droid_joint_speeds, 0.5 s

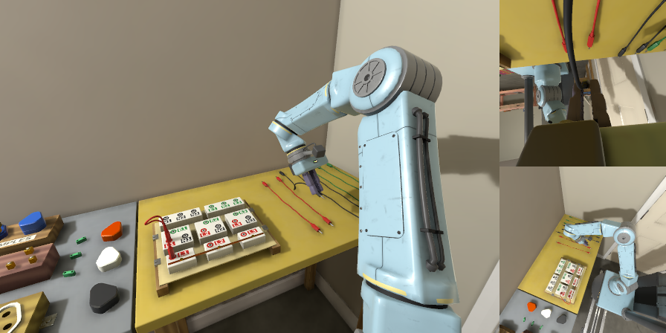R joints 43 34 39 95 -71 122 -50, 441 -174 102, -61 -13 -78, 21 -98 0, 10. Torso joints 348. Camera 0 198 426, 84 -35 -41, -39 -92 -4

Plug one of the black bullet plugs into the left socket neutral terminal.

[-0.19, 0.08, 0.37, -0.15, 0.21, -0.51, 0.36, 1.00, 0.001]
